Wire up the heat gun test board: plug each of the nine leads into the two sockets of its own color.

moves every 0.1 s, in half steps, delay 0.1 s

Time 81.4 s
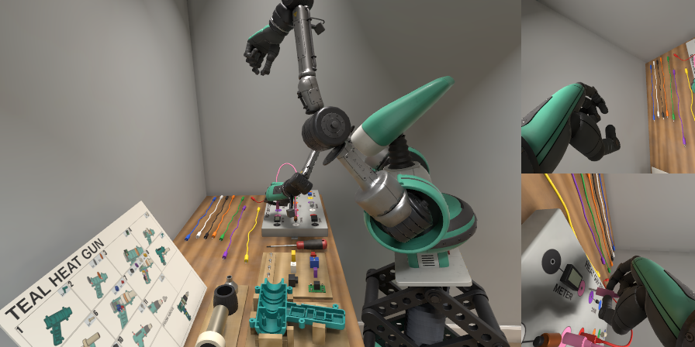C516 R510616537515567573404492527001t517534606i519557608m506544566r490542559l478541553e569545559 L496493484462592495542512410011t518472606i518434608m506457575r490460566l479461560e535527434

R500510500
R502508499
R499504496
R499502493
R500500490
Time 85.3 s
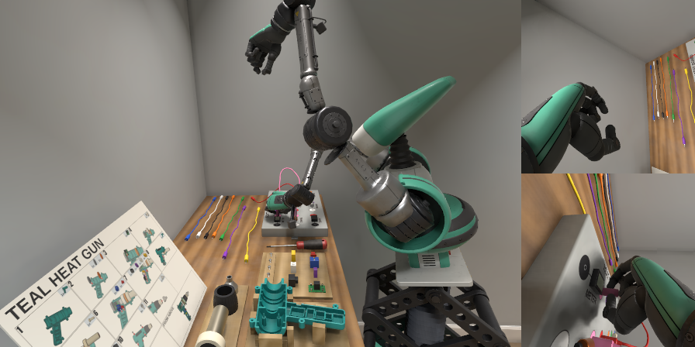C516 R510624535514567573404490527000t513538604i518559609m507545563r490543556l478541551e565550557 L497493484461592495542512410011t518472606i518434608m506457575r490460566l479461560e535527434

R501528504
R499528506t508524484
hold
R500526503
R498526501
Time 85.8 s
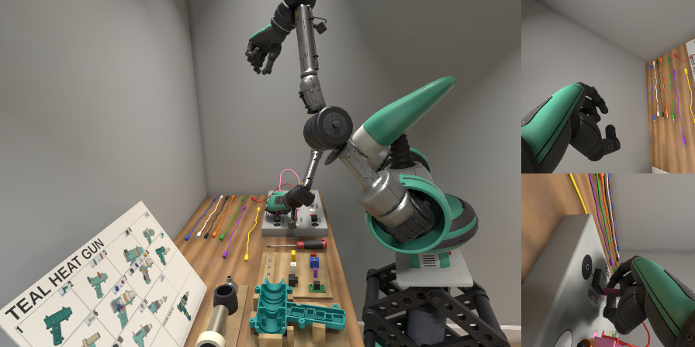C516 R510624535514567573404490527000t513539603i518560609m507545563r490543556l478541551e565550557 L497493483461592495542512410011t518472606i518434608m506457575r490460566l479461560e535527434

hold
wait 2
R498528501
R498530501
R500532503e493506491
R499532506e493508495
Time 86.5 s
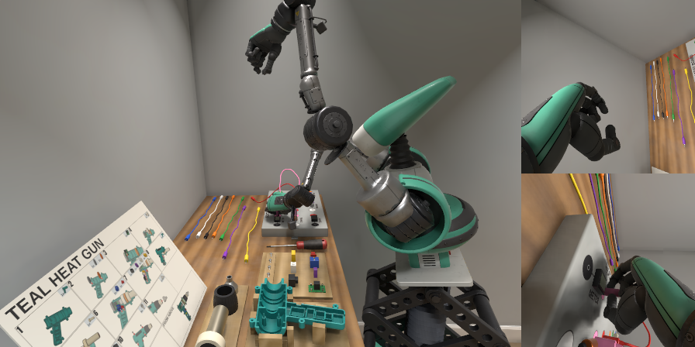C516 R510625535514567573404490527000t512539603i518560609m507545563r490543556l478541551e565550556 L497493483461592495542512410011t518472606i518434608m506457575r490460566l479461560e535527434

R498532504e493510498
hold
L491504505500500500500
hold
hold
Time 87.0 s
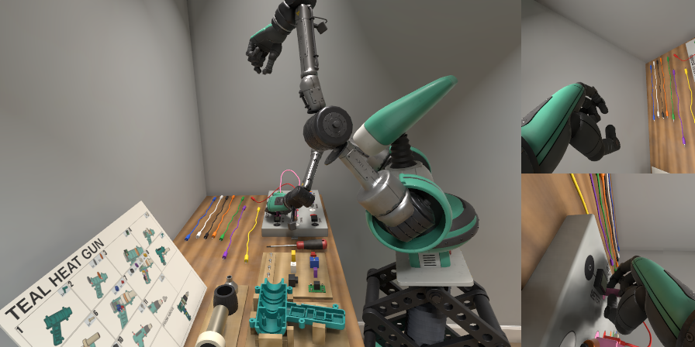C516 R510625535513567573404489527000t511539603i518560609m507546562r490543556l478541551e564550556 L497493483461592495542513410011t518472606i518434608m506457575r490460566l479461560e534527434

hold
R500522503i507472478
R500512500t508517491i505478484m500499503r500499502l500500501
R500508500t507502499i502493494m500499504r500497504l500499503
R500502500t506491504i500505498m500498510r500498508l500499505
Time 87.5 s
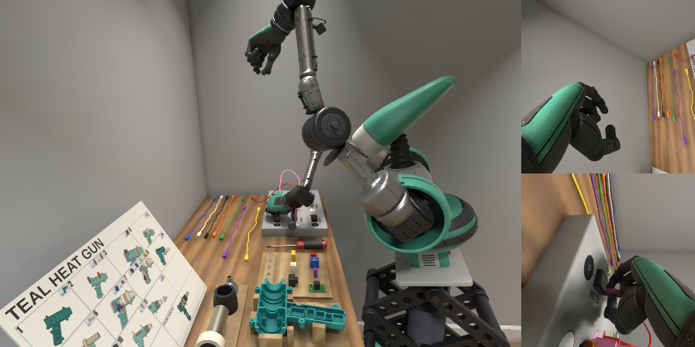C516 R510625535514567573404491527000t512538604i518559609m507545564r490541558l478541552e565550556 L496493484461592495542512410011t518472606i518434608m506457575r490460566l479461560e534527434

R500496497t505489503i499507499m500499506r500499508l500499504
R499486493t503489503i499508500m500500505r500500507
R497462490t500496500i499504500m499500506l500500502
R494436487i500501500m500500504r500500503 L500500503
R496410488i500499500m500500502r500501500l500500502e525458496
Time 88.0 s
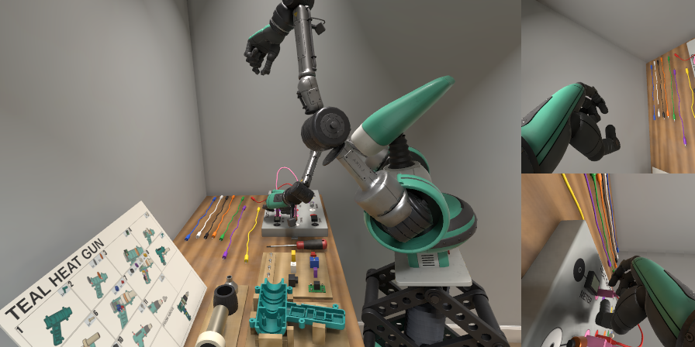C516 R509617532515567573404492527013t517527607i517567608m506543575r490540567l478540557e566547556 L496493484461592495542512410011t518472606i518434608m506457575r490460566l479461560e535527434

R500402490r500500499l501499502e529456498
R501432494e520472499
Re507490499
hold
R498502501
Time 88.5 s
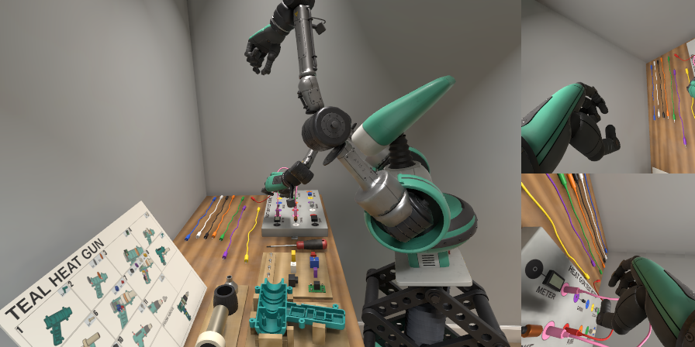C516 R509604531515567573404492527013t517527606i517566608m506543575r490540566l479539559e570540555 L496493484461592495542512410011t518472606i518434608m506457575r490460566l479461560e535527434

hold
hold
R504458502496492501500
R508414507491486502500
R510390510488482504500
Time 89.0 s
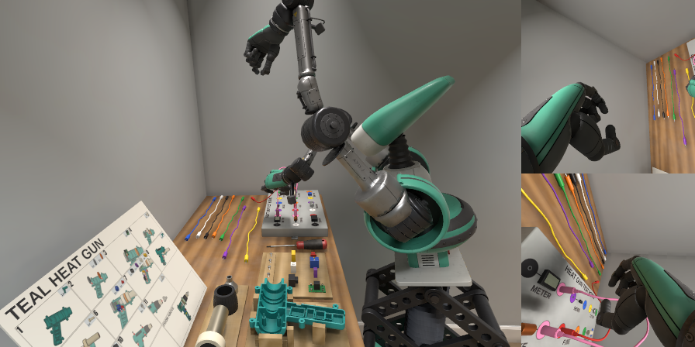C516 R509596532511569572403492522012t517527606i517566608m506543575r490540566l479539559e575538559 L496493484461592495542512410011t518472606i518434608m506457575r490460566l479461560e535527434

R513390513487482503500e565470543
R513392513487480503500e566474542
R514392514487480503500e562482540
R514392514487480503500e557490536
R515392516487480503500e552494533
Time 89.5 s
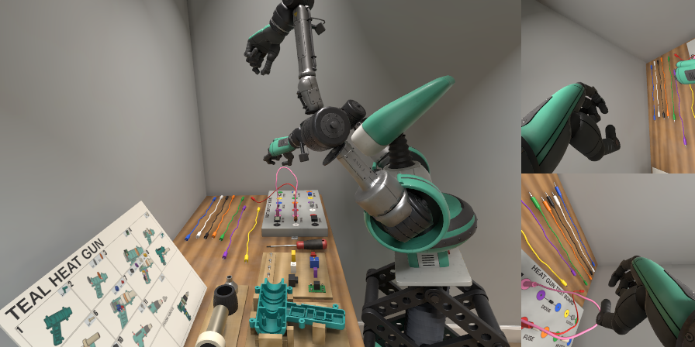C516 R512568535497577564401491506012t517527606i517566608m506543575r490540566l479539559e591532570 L496493484461592495542512410011t518472606i518434608m506457575r490460566l479461560e535527434

R517394518487480503500e547498527
R518392519486480501500e540496522
R518394519487480500500e532498515
R517392518487480500500e516502510
R515396516487480500500e501506507
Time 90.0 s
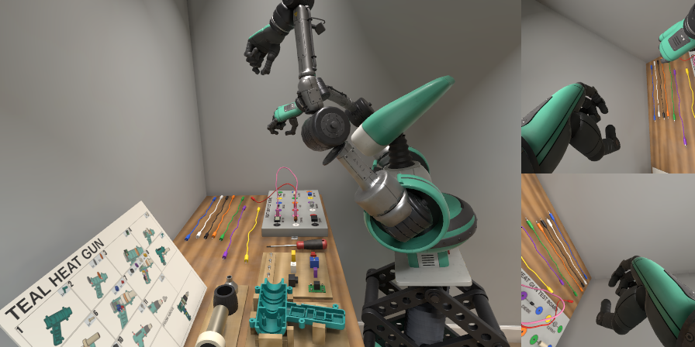C516 R515540539486584553401490490012t517527606i517566608m506543575r490540566l479539559e600532575 L496493484461592495542512410011t518472606i518434608m506457575r490460566l479461560e535527434

R514394517487480500500
R514394517487480500500
R515394516487480500500
R513392513488482497500
R510392513488482497500e489466448
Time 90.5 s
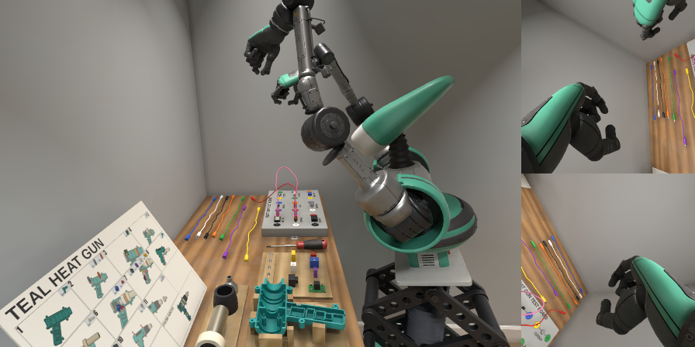C516 R519513542479589539404489474012t517527606i517566608m506543575r490540566l479539559e599529571 L496493484461592495542512410011t518472606i518434608m506457575r490460566l479461560e534527434

R507396509489482499500e487460436
R506402508492484499500e483460421
R507432505494490499500e483470434
R504470502497496500500e494488467
hold
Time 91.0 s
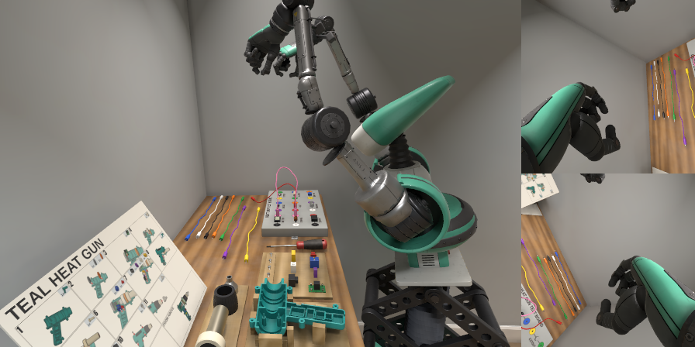C516 R520494543477592530407488464012t517527606i517566608m506543575r490540566l479539559e595521556 L496493483461592495542512410011t518472606i518434608m506457575r490460566l479461560e535527434

hold
hold
hold
hold
Le503496488
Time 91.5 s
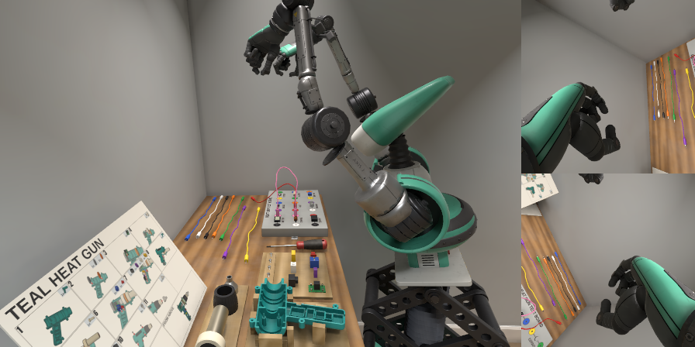C516 R520494544477592530407488464012t517527606i517566608m506543575r490540566l479539559e595521556 L496493484461592495542512410011t518472606i518434608m506457575r490460566l479461560e535527434

Le507490477
R500500500 Le510488471
Le512488473
Le514488473
L500500500e516486475
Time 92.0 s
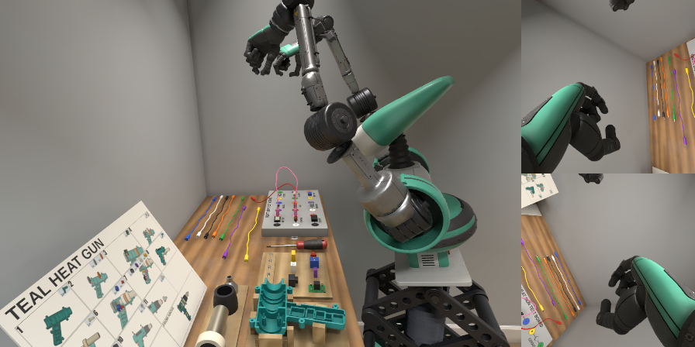C516 R520494544477592530407488464012t517527606i517566608m506543575r490540566l479539559e595521556 L496493484461592494542512410011t518472606i518434608m506457575r490460566l479461560e537525429

Le517486476
L501500502e519486479
Le518488483
hold
hold
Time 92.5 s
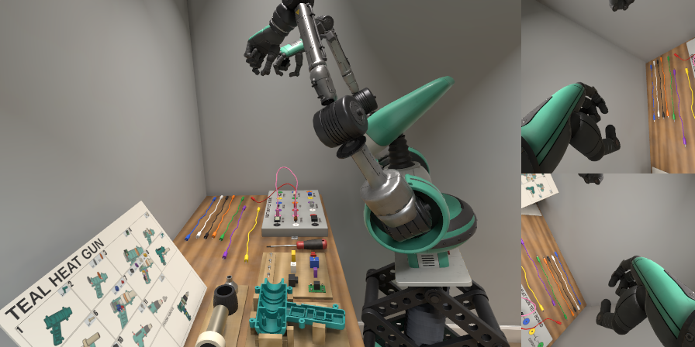C516 R520494544477592531407488464012t517527606i517566608m506543575r490540566l479539559e595521556 L496493484461592495542513410011t518472606i518434608m506457575r490460566l479461560e542521423

hold
hold
B500500495
B499499484
L500500500 B498498469
B497498456
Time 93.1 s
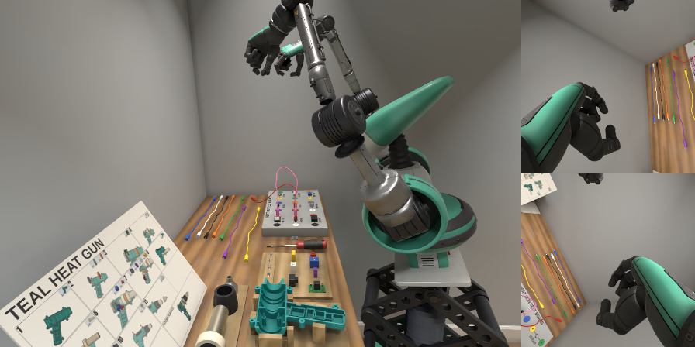C516 R523494548478592532406489468012t517527606i517566608m506543575r490540566l479539559e599521557 L497493489461592497538513408011t518472606i518434608m506457575r490460566l479461560e540522427

B496498444
B495497435
B494496427
B494496423
B494497420
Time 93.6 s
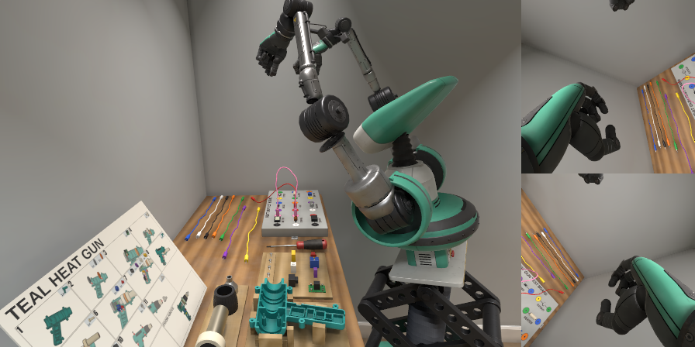C516 R547494569486592536401488491012t517527606i517566608m506543575r490540566l479539559e623521559 L508493517461592506516513402011t518472606i518434608m506457575r490460566l479461560e535522447

B495497421
B495497424
B495497431
B495497440
B496498451
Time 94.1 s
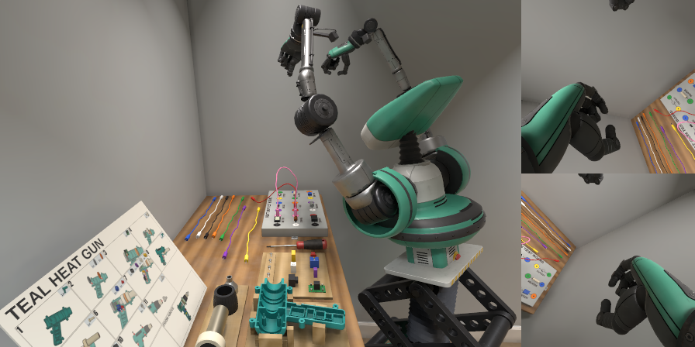C516 R578494584495592538402488517012t517527606i517566608m506543575r490540566l479539559e649521556 L527493545464592515490513401011t518472606i518434608m506457575r490460566l479461560e535522470

B498498463
B499499476
hold
hold
hold
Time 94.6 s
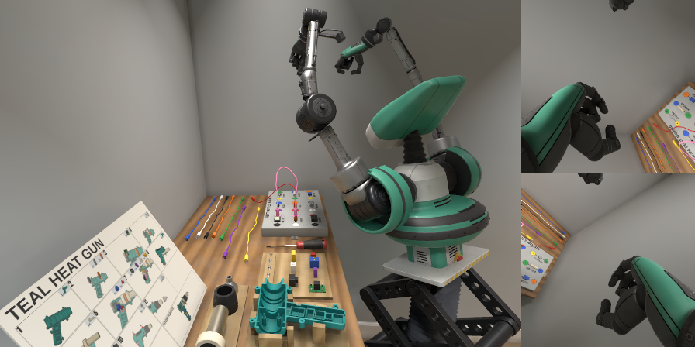C516 R588494587498592538404488524012t517527606i517566608m506543575r490540566l479539559e656521553 L534493552465592518483513402011t518472606i518434608m506457575r490460566l479461560e536522476

hold
hold
hold
hold
hold
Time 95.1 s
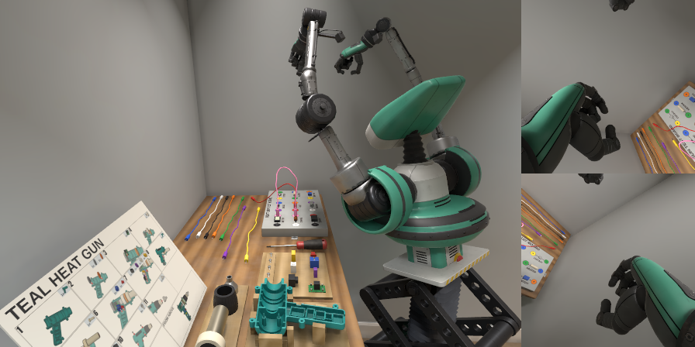C516 R588494587498592538404488524012t517527606i517566608m506543575r490540566l479539559e656521553 L534493552465592518483513402011t518472606i518434608m506457575r490460566l479461560e536522476

hold
E509498
E533493
E566486
E601479
E627474
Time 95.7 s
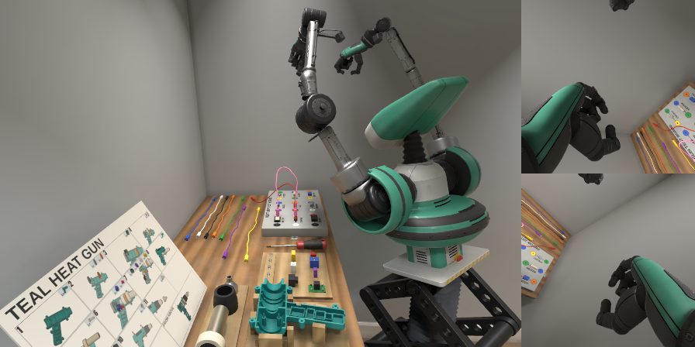C516 R588494587498592538404488524012t517527606i517566608m506543575r490540566l479539559e656521553 L534493552465592518483513402011t518472606i518434608m506457575r490460566l479461560e536522476

E640472
E637473
E619476
E587482
E551490
